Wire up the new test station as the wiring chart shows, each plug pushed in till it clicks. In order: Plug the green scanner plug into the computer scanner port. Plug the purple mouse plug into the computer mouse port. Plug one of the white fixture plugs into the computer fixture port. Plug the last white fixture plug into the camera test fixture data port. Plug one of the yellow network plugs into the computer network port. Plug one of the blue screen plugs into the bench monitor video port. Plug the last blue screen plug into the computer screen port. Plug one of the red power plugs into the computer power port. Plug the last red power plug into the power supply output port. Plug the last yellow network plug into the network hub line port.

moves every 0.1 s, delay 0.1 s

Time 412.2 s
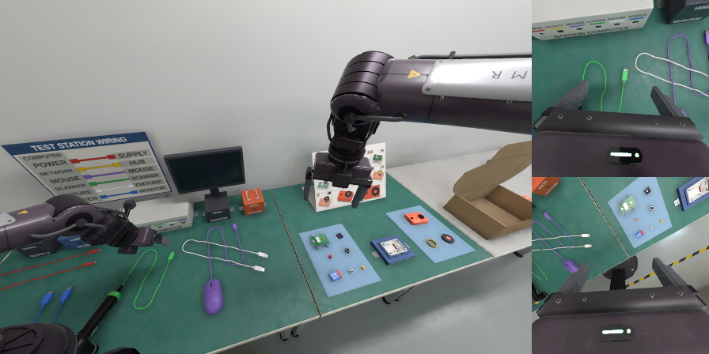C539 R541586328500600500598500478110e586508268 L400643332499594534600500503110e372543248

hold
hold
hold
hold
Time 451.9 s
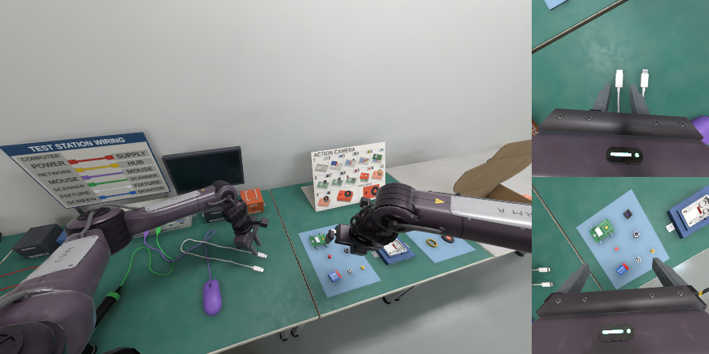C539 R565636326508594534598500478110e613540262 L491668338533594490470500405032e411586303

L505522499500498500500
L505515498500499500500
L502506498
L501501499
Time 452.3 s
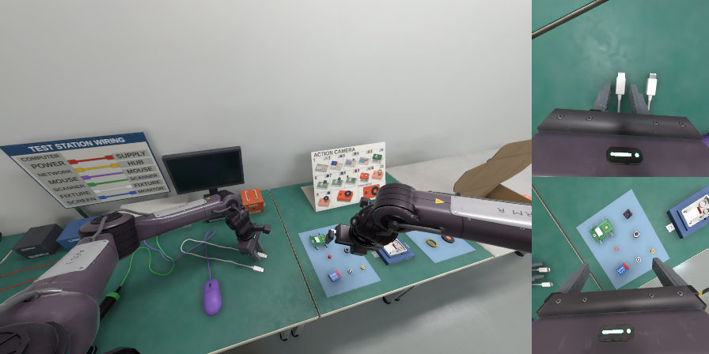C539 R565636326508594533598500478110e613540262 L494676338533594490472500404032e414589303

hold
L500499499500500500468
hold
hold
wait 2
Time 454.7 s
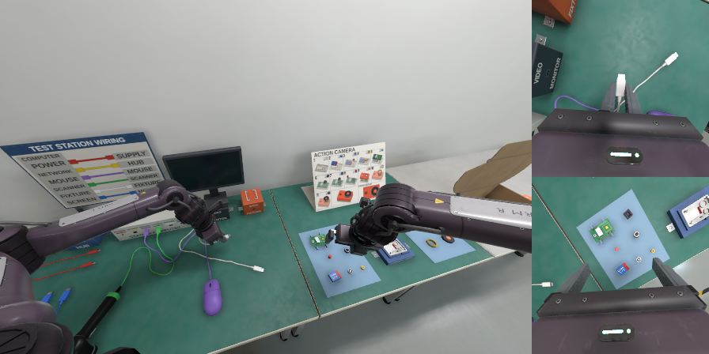C539 R565636326508594533598500478110e613540262 L454654344528594519557499418015e382572281

L456501505501475500500
L456501505500475500500
L456502506500475500500
L456502506500475500500
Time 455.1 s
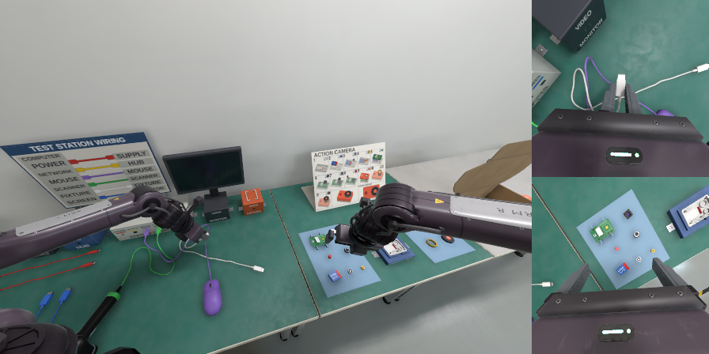C539 R565636326508594534598500478110e613540262 L434656347519594529584500446015e377566272

L456501505500475501500
L455501506500474501500
L456501506500474500500
L456503506500475500500
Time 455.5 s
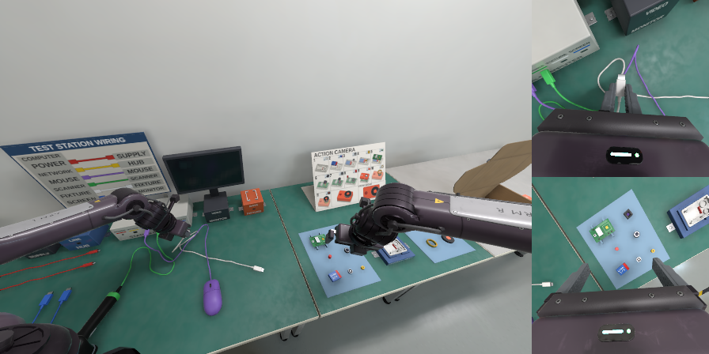C539 R565636326508594533598500478110e613540262 L415656351506594533598500482015e374562268

L458506507500475501500
L462514511500474501500
L470521514501476500500
L483522513501486500500
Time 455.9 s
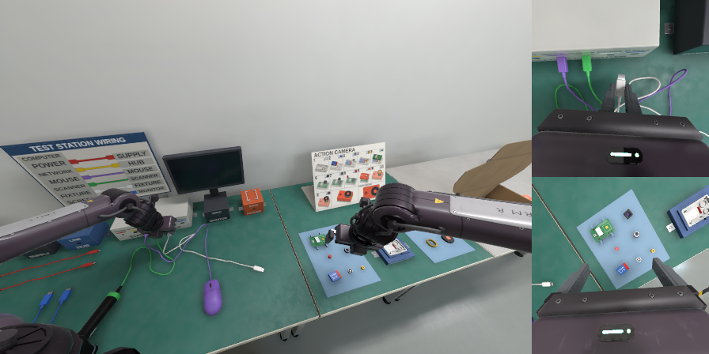C539 R565636326508594534598500478110e614540262 L398663356494594533598499520015e376565270

L493518510500495501500e508512515
L499509504e505507509
L501500501
hold
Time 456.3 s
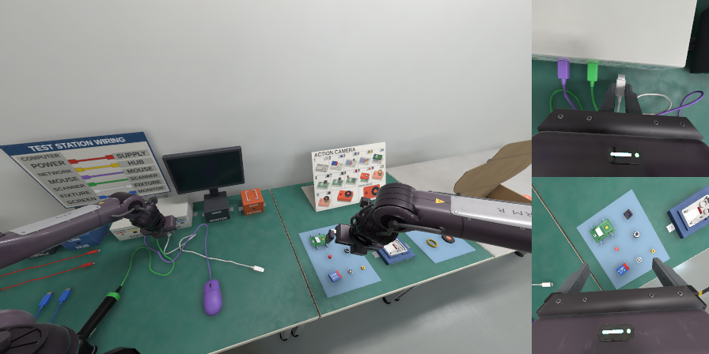C539 R565636326508594534598500478110e614540262 L396668358491594533597500525015e377568273

hold
L499498503
L498497507501500499500
L498497508
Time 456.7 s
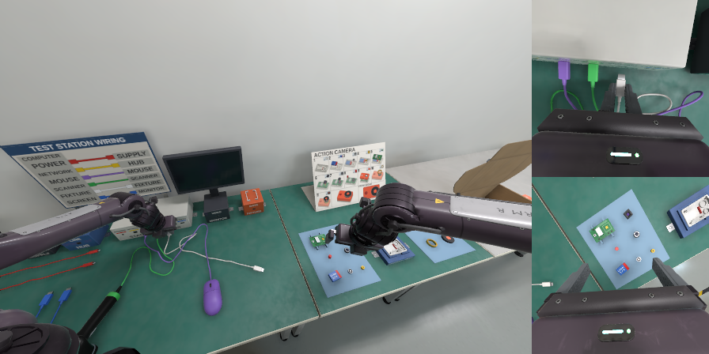C539 R565636326508594533598500478110e614540262 L396668360492594533597500524015e378569273

L499498507
L499499506
L499499506
L498498509
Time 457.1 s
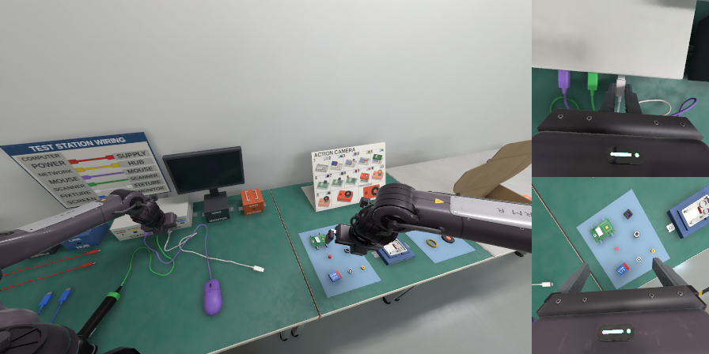C539 R565636326508594534598500478110e613540262 L395668363493594533597499524015e379570275

L497498513
L498498512
hold
L499498507
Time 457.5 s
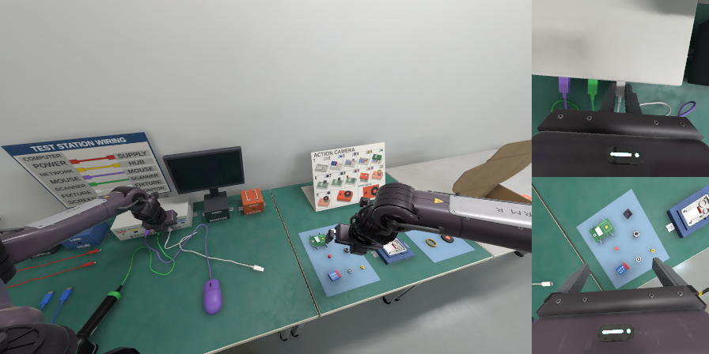C539 R565636327508594534598500478110e613540263 L394668366493595531597500524015e380572278

hold
L499498506
L500498502
L501498498
L502498497
hold
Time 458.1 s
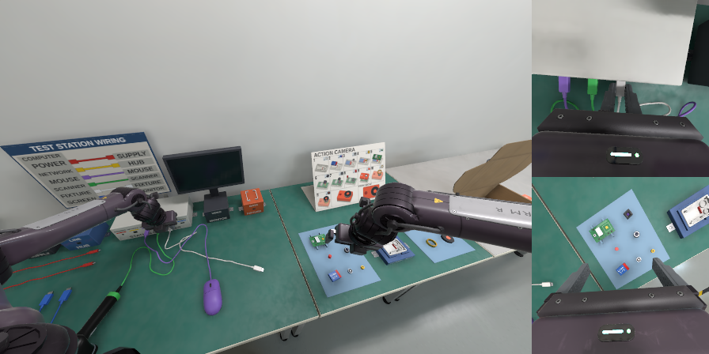C539 R565636326508594533598500478110e614540262 L394668364492594533597499525015e379571276

hold
L502498498500501500517
hold
hold
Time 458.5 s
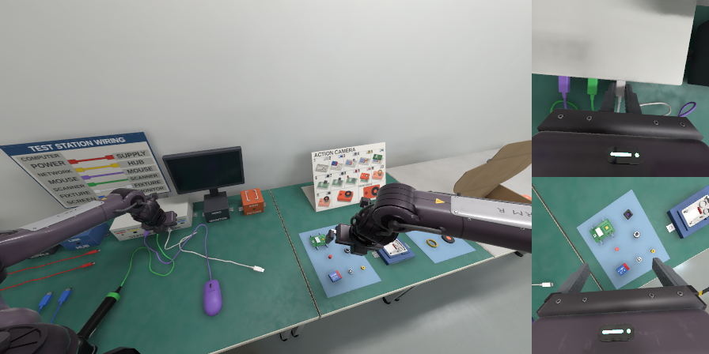C539 R565636326508594533597500478110e614540261 L395668364492594533597500524015e379571275

hold
hold
hold
hold
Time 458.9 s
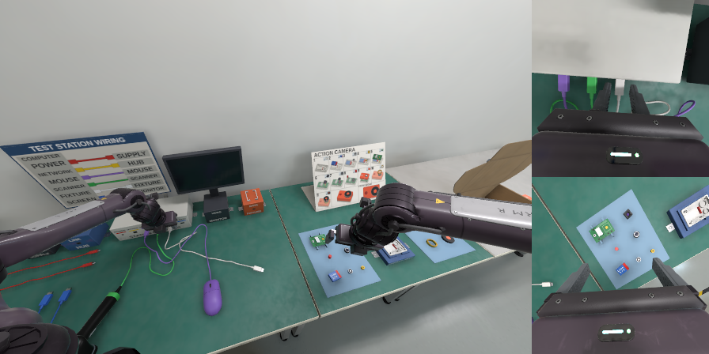C539 R565636326508594534598500478110e613540262 L395667364492594533597499524032e379570276

hold
hold
hold
L504489492
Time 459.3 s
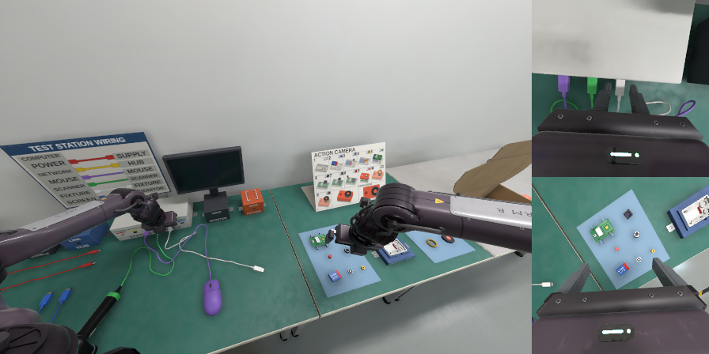C539 R565636326508594533598500478110e614540262 L395667364492594533597499524032e379571275

L509479486501501500500
L516472481501507500500
L523472478500514500500
L529477478500519500500
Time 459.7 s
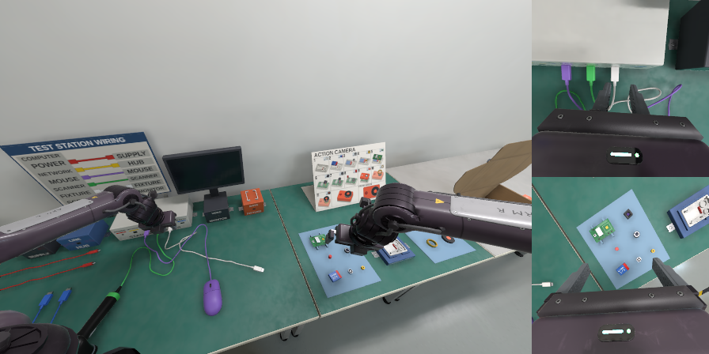C539 R565636326508594534598500478110e614540262 L401657357496594535599499513032e375563269

L533484480500523500500
L536491482500525500500
L539496484500525500500
L539499485500525500500
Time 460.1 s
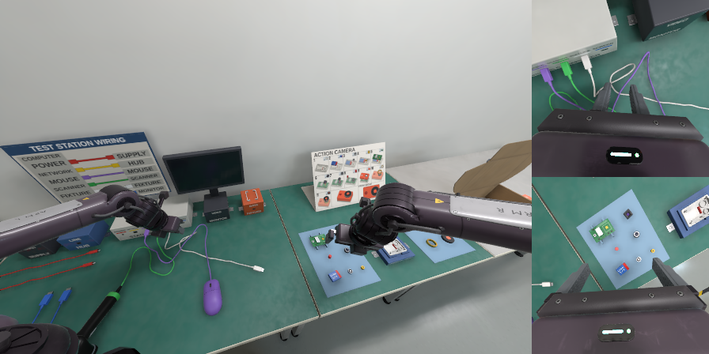C539 R565636326508594533598500478110e613540262 L417653349508594534597500477032e374560266

L540500485500525500500
L540500484500525500500
L539500484500525500500
L539500485500525500500
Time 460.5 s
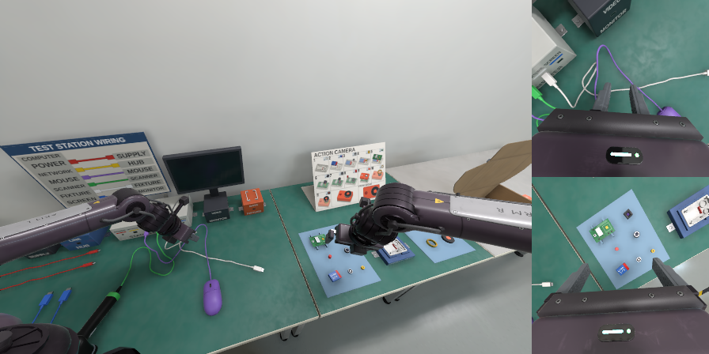C539 R565636326508594533598500478110e613540262 L433653343520594528582500442032e375562269

L540500485500524500500
L539500485500524500500
L540500485500525500500e511514519
L540500485500525500500e512512521
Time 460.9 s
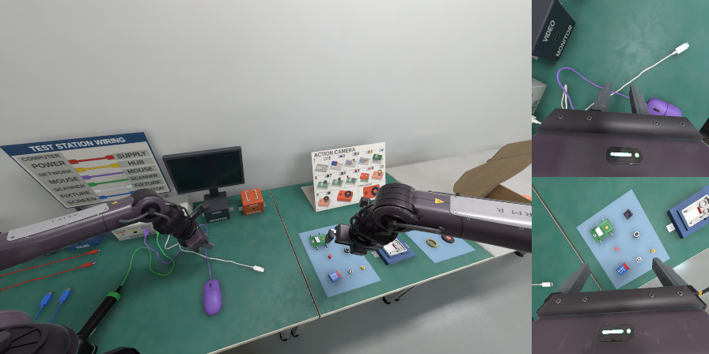C539 R565636326508594533598500478110e613540262 L451654337529594519554500416032e378568275

L539499485500525500500e514515521
L539500485500525500500e516516522
L539500485500524500500e520517524
L539501485500524500500e523518525
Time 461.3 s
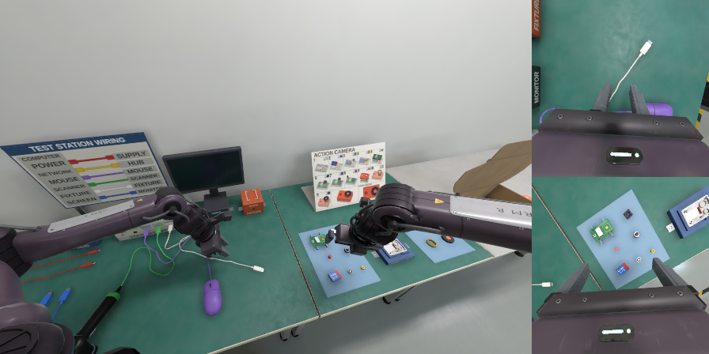C539 R565636326508594534598500478110e613540262 L468654330534594507519500402032e385574284

L539504485500525500500e526517526
L537511487500525500500
L532517489500523500500
L522520491500515500500
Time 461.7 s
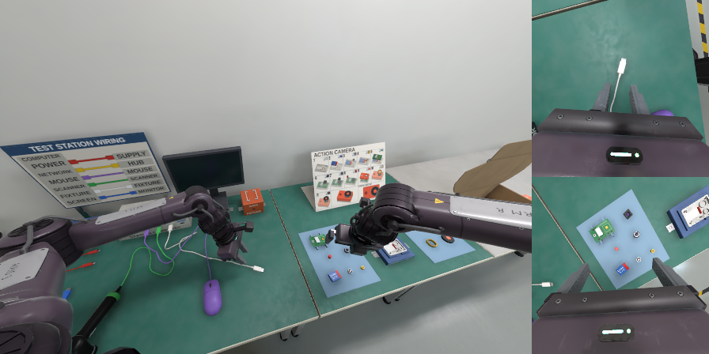C539 R565636326508594533598500478110e613540262 L483659325534594494482500402032e396582294

L512518495
L505511497
L501503499501500500500
hold
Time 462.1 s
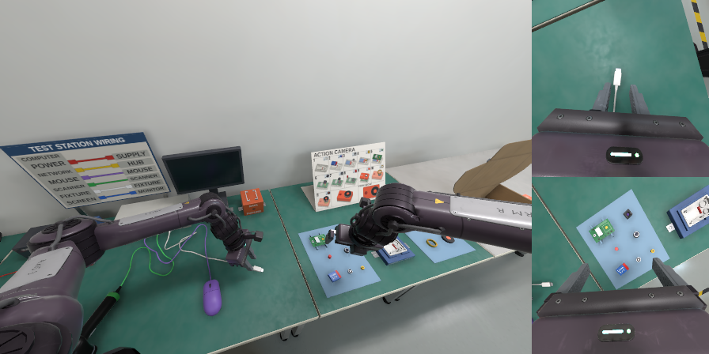C539 R565636326508594534598500478110e613540262 L487664324534594492477500403032e399585295

hold
L500499499
hold
L501502500
L502508501500501500500
L504516501500502500500
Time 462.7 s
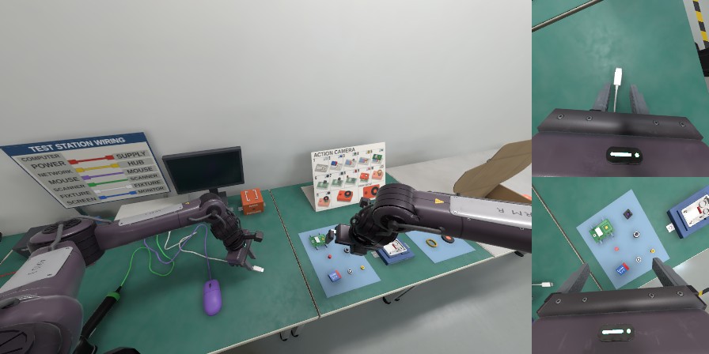C539 R565636326508594534598500478110e613540262 L487665324534594493477501403032e400585296

L507524501500502500500
L507524500500502500500
L506518499500501500500
L503510498
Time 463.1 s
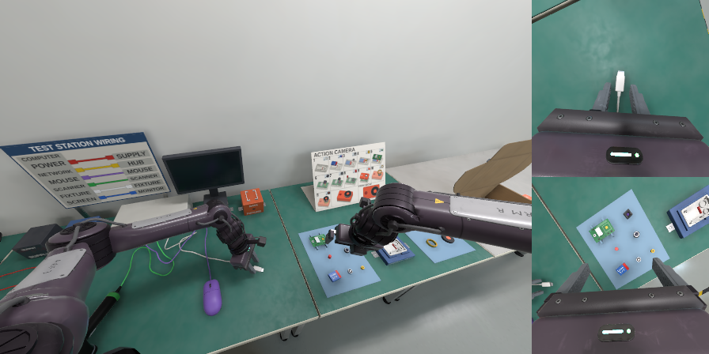C539 R565636326508594533598500478110e613540262 L490674325533594491474500403032e404590296

hold
L500500499
L500499499500500500468
hold
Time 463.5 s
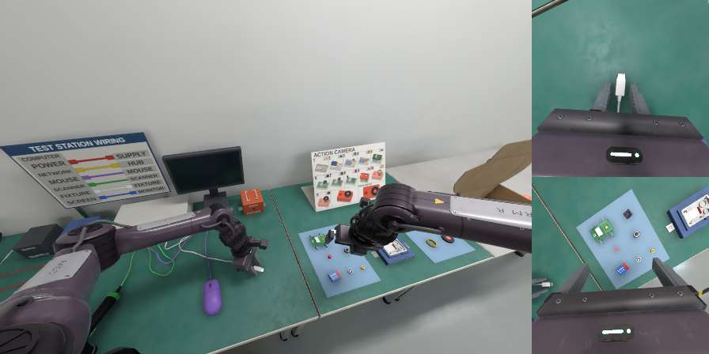C539 R565636326508594534598500478110e613540262 L490676324533594491474500403032e405590296

hold
hold
hold
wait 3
L500488502
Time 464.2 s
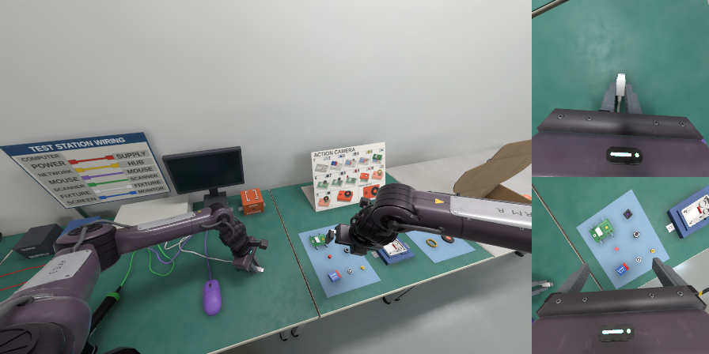C539 R565636326508594534598500478110e613540262 L490676325533594491474500403015e405590296

L499475504500499500500
L499468506500493500500
L500467507500485500500
L499471509500480500500
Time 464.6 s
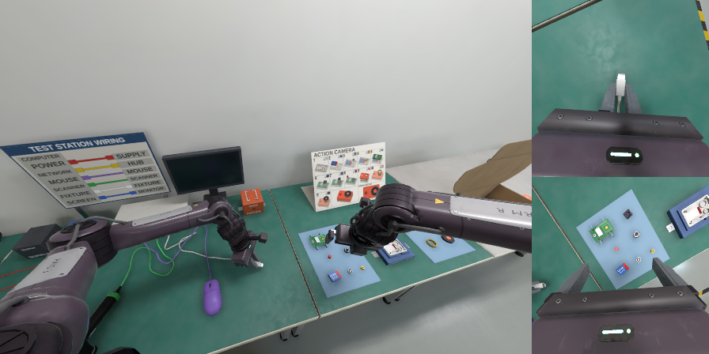C539 R565636326508594533598500478110e613540262 L490666327534594494482500402015e402586297

L500476512500477500500
L500480516500475500500e498494502
L500484520500474500500
L499489522500475500500
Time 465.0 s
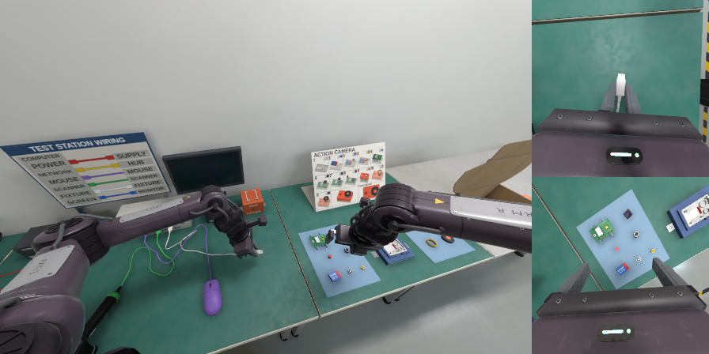C539 R565636326508594533598500478110e613540262 L490656333534594506518500402015e401584297

L499494524500475500500
L500498525500475500500
L499500525500474500500
L499501525500474500500
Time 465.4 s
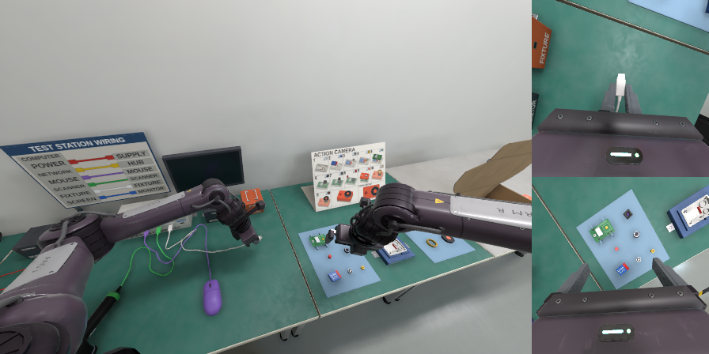C539 R565636326508594534598500478110e613540262 L490654344529594518553499415015e404585299

L499501525501475500500
L500501525501475500500
L499502525500475500500
L499502525500475501500
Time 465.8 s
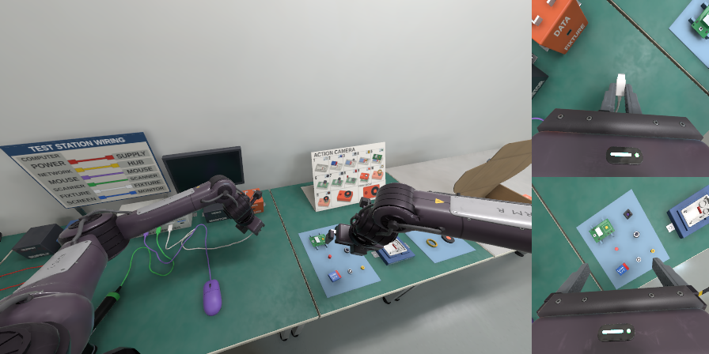C539 R565636326508594534598500478110e613540262 L489655356520594528582499442015e411587302

L499502525500475501500
L499503524501475500500
L499504524501475500500e525499511
L498506523500475500500
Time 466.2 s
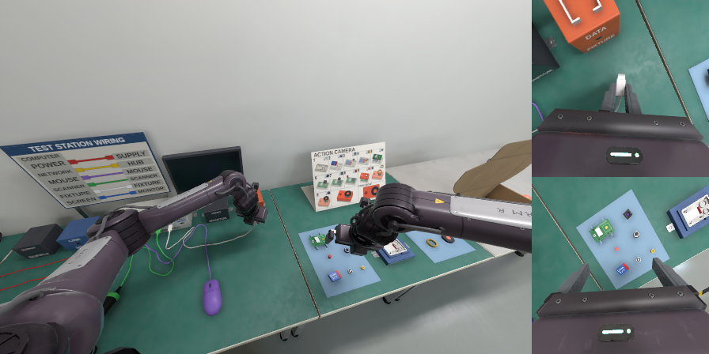C539 R565636326508594533598500478110e613540262 L489657367508594533597499477015e421588306

L498509522500475500500
L498513520501474500500
L497515518501476500500
L497516514500486500500
